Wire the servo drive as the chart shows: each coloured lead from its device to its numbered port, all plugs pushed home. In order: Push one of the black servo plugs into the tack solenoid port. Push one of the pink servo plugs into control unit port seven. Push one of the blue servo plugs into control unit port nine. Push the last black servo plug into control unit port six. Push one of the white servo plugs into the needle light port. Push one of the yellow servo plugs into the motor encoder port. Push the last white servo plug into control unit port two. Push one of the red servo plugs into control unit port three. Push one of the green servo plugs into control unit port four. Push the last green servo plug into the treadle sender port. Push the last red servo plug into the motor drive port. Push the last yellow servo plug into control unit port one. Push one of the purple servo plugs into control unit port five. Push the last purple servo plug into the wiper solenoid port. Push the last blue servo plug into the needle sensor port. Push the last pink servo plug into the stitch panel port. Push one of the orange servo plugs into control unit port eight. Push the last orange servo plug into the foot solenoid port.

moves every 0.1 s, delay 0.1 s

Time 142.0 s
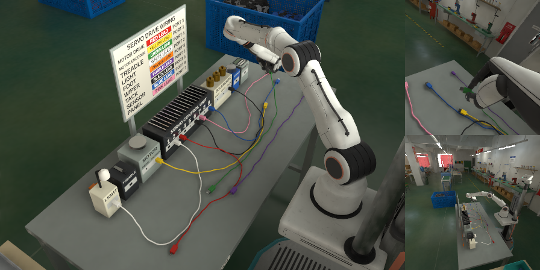C542 R574727610518597519598485487002t521549676i524579678m510564589r485561580l469559572e578650508

R456493473500484499500
R456493472500484500500
R456492472501484501500
R458493472501483502500
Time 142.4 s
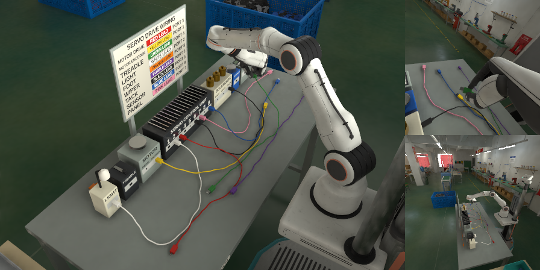C542 R556724600514596524598483509002t521549676i524579678m510564589r485561580l469559572e575643499

R458497470501483502500
R461501468501484502500t504520494i502480492
R463507465500484502500
R468511464498485502500
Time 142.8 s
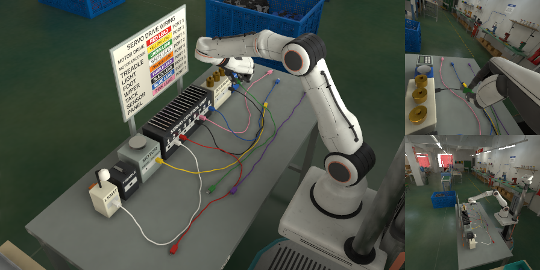C542 R536725585505596528592485536002t522548676i523579678m510564589r485561580l469559572e574633483

R470515463498485502500
R471516463498485502500
R471516463498485502500
R471516462497486503500
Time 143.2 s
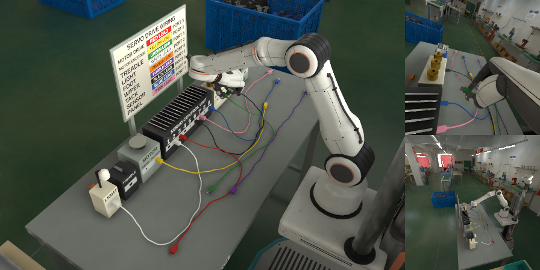C542 R522732568497596526582487556002t522548676i523579678m510564589r485561580l469559572e574629474

R471517463497486503500
R471517463497486504500
R471517463497486504500
R472517463497487505500
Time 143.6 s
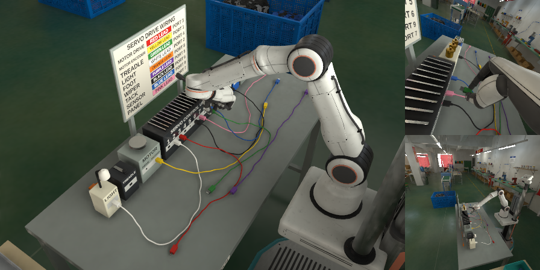C542 R510739554489597522570492570002t522548676i523579678m510564589r485561580l469559572e574628469

R471519466497488505500
R470523471497489505500
R473525481497491504500
R479525492498495503500
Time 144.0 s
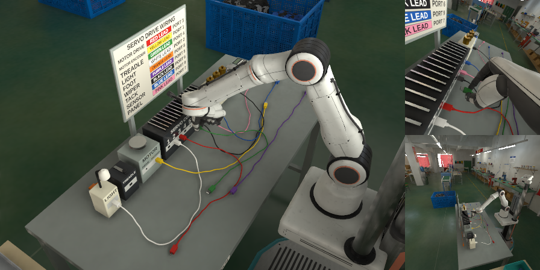C542 R494750539479597516556499583002t522548676i523579678m510564589r485561580l469559572e569629465

R487517500499498502500
R496507502499499501500
hold
Rt503517495i503483494
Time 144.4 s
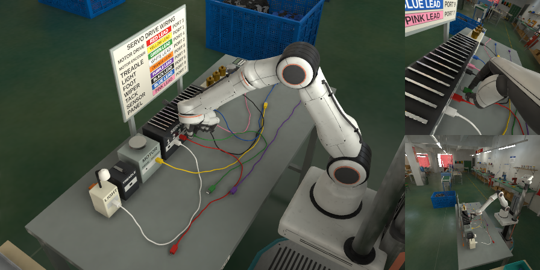C542 R491755538478597514554500584002t522548676i523579678m510564589r485561580l469559572e566631466

Rt503511497i502490496m500500499r500501499
Rt502509498i501492497
hold
R500499503
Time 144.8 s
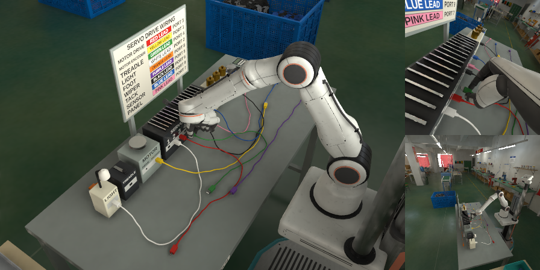C542 R491755538478596514554500584003t522548676i523580678m510564588r485562579l469559572e566631466

R499500506
hold
hold
hold
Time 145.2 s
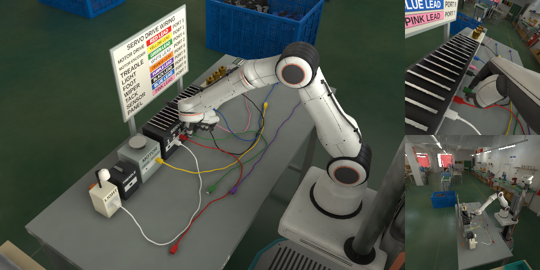C542 R490755540478596514554501584003t522548676i523580678m510564588r485562579l469559572e566632467

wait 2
R500500499
R498500500
R497499502
R497499503
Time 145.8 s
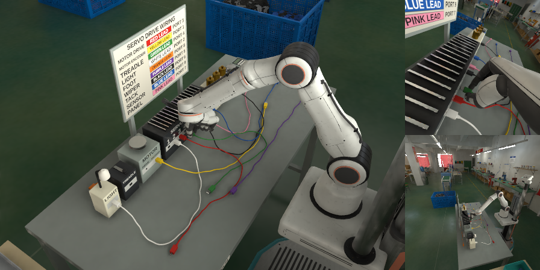C542 R489756540478596514554500584003t522548677i523580678m510564588r485562579l469559572e565632467

R497499503
hold
hold
Rt502511497i502489497m500500501
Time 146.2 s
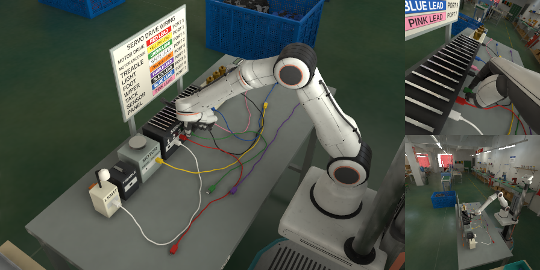C542 R488756541478597514555500584003t522548676i523580678m510564588r485562579l469559572e564633468

Rt502514496i502487496
Rt502518494i503482494
R500500500501502502500t503524491i504476490
R499500500502504504500t504527490i505473488
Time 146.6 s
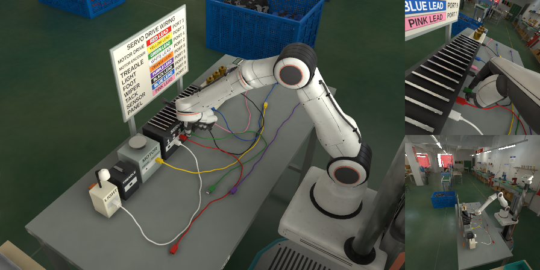C542 R488755541477596514555501584002t521549676i523580678m510564589r485562579l469559572e564633468

R499500499503505504500i505472488
R498500500503505504500
hold
R499499501501502501500
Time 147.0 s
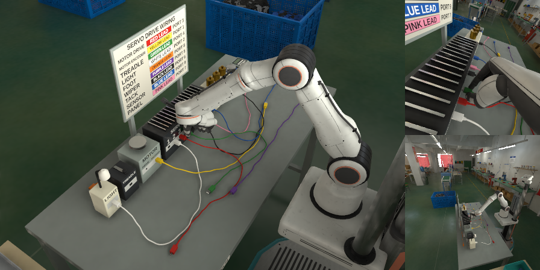C542 R488756541473594519561501580001t521549676i523580678m510564589r485562579l469559572e563633467

R498499502
R497500502
R497499502
R497499502
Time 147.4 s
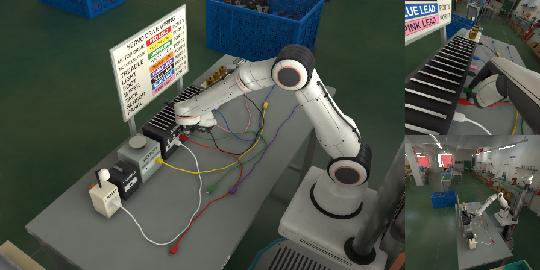C542 R487756541474594520562500579001t520550676i523580678m510564589r485562579l469559572e563634467

R496499503
R496499503
R495499503
R495500503
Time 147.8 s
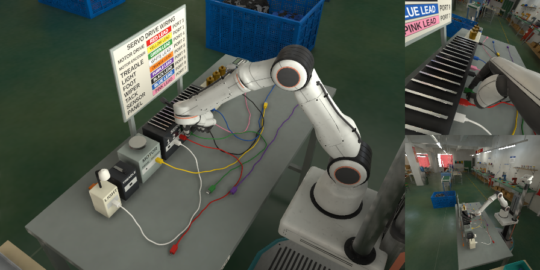C542 R487756542474594520562500579001t519550676i523580678m510564589r485562579l469559572e562634468

R495500503
R496499503t507526491
hold
R496500502
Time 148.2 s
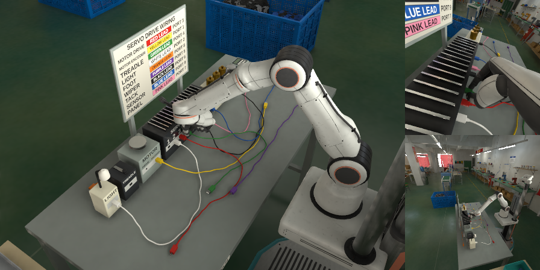C542 R486756542474594520562500579001t520550676i523580678m510564589r485562579l469559572e562635468

hold
hold
R499500501t506520493i504479492
R500500500t502507498i501493498
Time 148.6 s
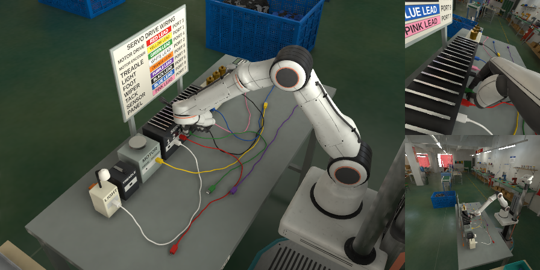C542 R486756542474594520562500579001t520550676i523580678m510564589r485562579l469559572e562635468

R500500500t499500500i500501500
R501499501t499499500i499501500
R502495500t500498500i500501500
R504489499t501497500i500501500
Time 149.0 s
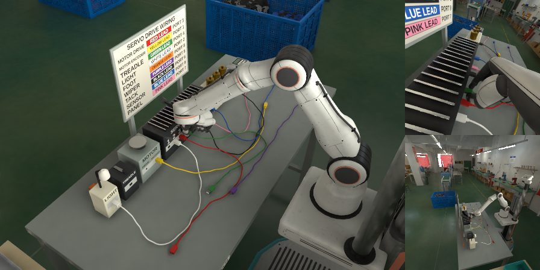C542 R486756542473594520561501579004t519548676i522583679m510564589r485562579l469559572e562634468

R508480496t501494500i499507499m500499502r500499502l500499502
R513474492t501489500i499513499m499501505r500500505l500500504
R517473489t501487501i499515500m499500507r500498505l501497507
R520478488t501492500m500496508r500497509l501499504
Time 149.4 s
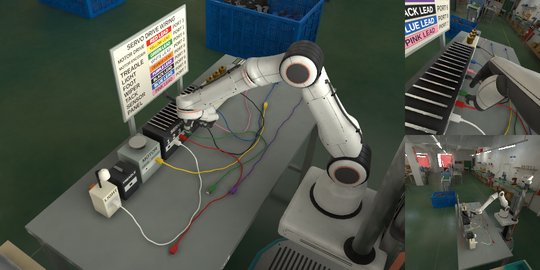C542 R490747540473594520561501579017t520540676i522592678m509564593r486561583l468559575e568630465

R517488490t501497500m500498509r500498505l501498507
R513497492r500501505l501499506
R507501496m499502505r500500503l501498504
Rm500500503r500500503l501500502
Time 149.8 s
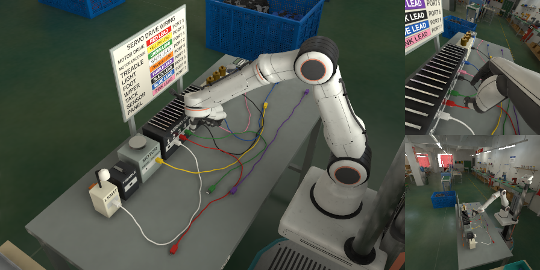C542 R496743536473594520561501579025t521534676i522599678m509562603r486559590l469556583e575625461

Rr500499502l501500501
Rr500499502
B500501500
Rr500499501 B499506500
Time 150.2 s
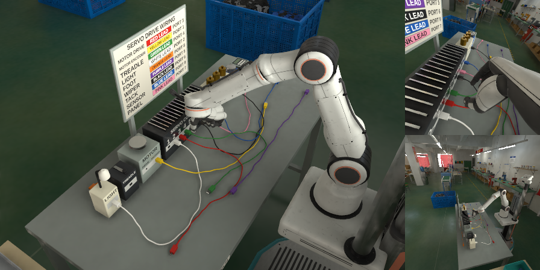C542 R496743536473594520562501579025t521534676i522599678m509562605r486558593l470556585e575625461

B497516500
B494528500
B491539501
B489548501
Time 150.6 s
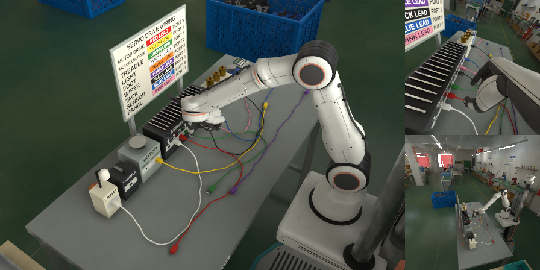C542 R493743528473594520561501579025t521534676i522599678m509562605r486557594l470556585e573625455

B489554501
B488559500
B487564500
B486563501
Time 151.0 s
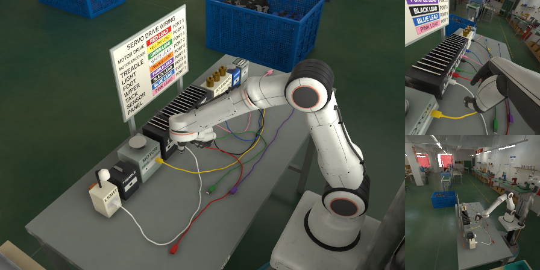C542 R484743504473594520561501579025t521534676i522599678m509562605r486557594l470556585e565625433

B486562501
B488557501
B490550501
B491543501
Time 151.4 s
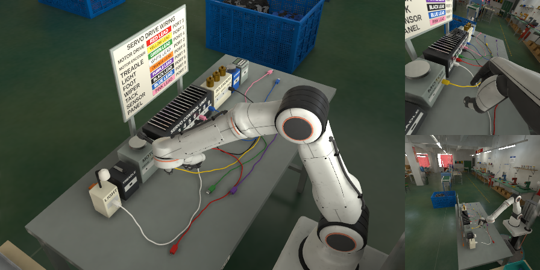C542 R475743478473594520561500579025t521534676i522599678m509562605r486557594l470556585e555625407

B492534500
B495523500
B498511500
hold
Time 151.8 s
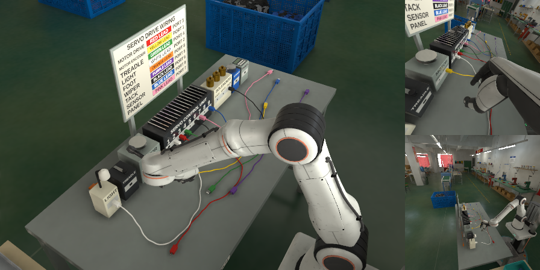C542 R470743465473594520561500579025t521534676i522599678m509562605r486557594l470556585e550625392

hold
hold
hold
R503486501500498500500
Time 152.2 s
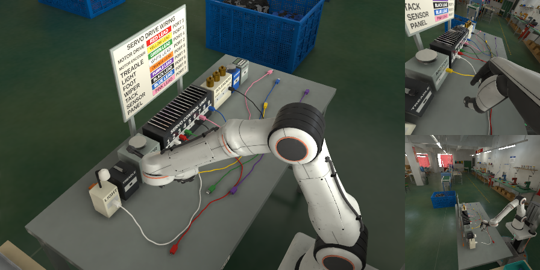C542 R470743465473594520561500579025t521534676i522599678m509562605r486557594l470556585e549625392

R506475502501495499500
R510477504502489499500
R512488505502484498500
R515497506502483498500
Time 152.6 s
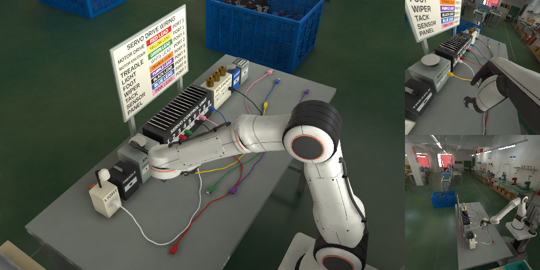C542 R473735467472594519551498586025t521534676i522599678m509562605r486557594l470556585e556622389

R516501506502482499500
R516503506502483499500
R516504506502483499500
R517505507501482499500
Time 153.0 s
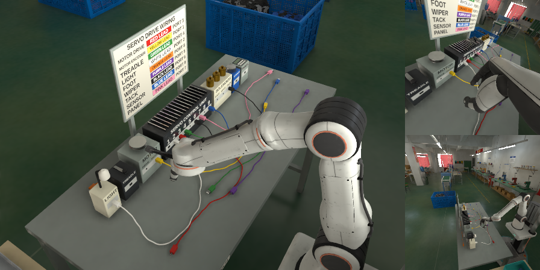C542 R479736469470595513523494597025t521534676i522599678m509562605r486557594l470556585e568618387

R519505507501482499500
R519505508501483500500
R518506508501483500500
R518506508500483500500
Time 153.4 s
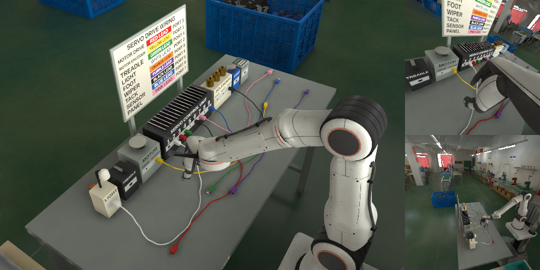C542 R487739473469595505495493600025t521534676i522599678m509562605r486557594l470556585e575617386

R518505507500484500500
R518504508499484500500
R518505508499484499500
R518505509499484499500
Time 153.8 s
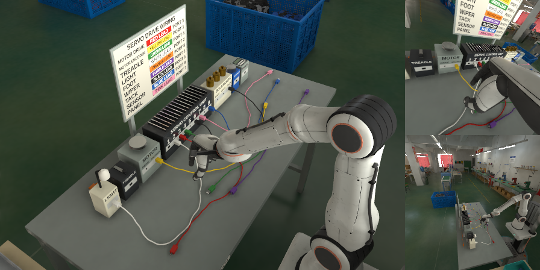C542 R494742475470595496470494595025t521534676i522599678m509562605r486557594l470556585e578616388

R518505508498484500500
R518504508498483500500
R517505508498483500500
R516506509498483500500
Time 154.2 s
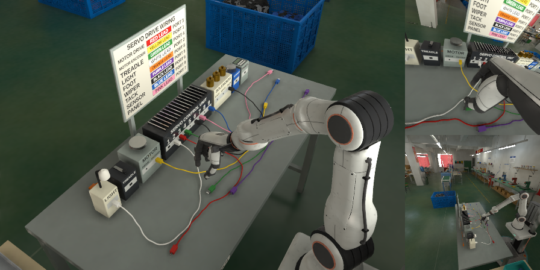C542 R501744478473595488449496586025t521534676i522599678m509562605r486557594l470556585e578617392

R516506508498483500500
R516505508498483500500
R515506507497482500500
R514513507497482500500
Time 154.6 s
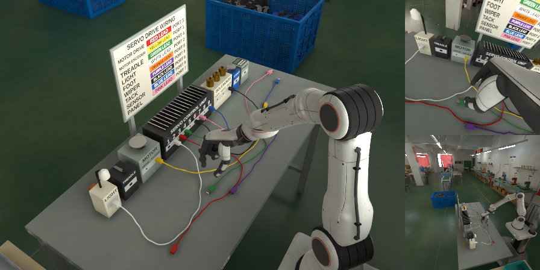C542 R509747481479595477425499566025t521534676i522599678m509562605r486557594l470556585e577620405

R512520506498484500500
R508525504499489500500
R505525502500495500500
R502515500500498500500
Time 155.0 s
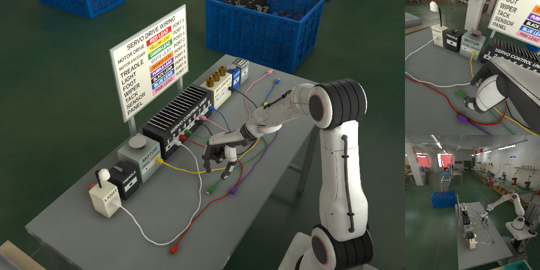C542 R513756483484595472415501553025t521534676i522599678m509562605r486557594l470556585e576625415

hold
R500499499
hold
hold
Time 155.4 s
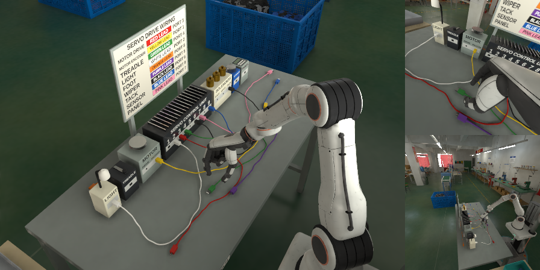C542 R513759483484595472415501552025t521534676i522599678m509562605r486557594l470556585e575627418

hold
R497505494500503500500t500503501i499494500
R494512489500505500500
R493514488500505500500t500504500i500494499
R495513491500504500500t500505500i501493500
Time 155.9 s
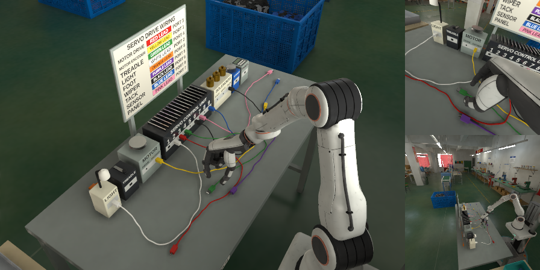C542 R512761481483594472416501555021t521536677i521595679m509562605r486557594l470556585e574627418

R498512495t500505500
R499511498t500504500i500495500
R500508499t500505500i500494500
R501505499t500505500i500494500
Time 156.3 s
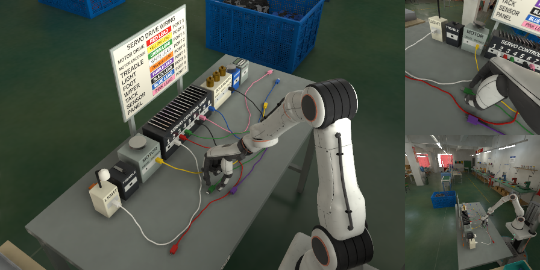C542 R510767479482594472418501558012t521542677i522588678m509562605r486557594l470556585e572628420

R501504499t500505500i501494500
R500503499t500505500i501493500
R500502499t500505500i501494500
Rt499502499i500498499
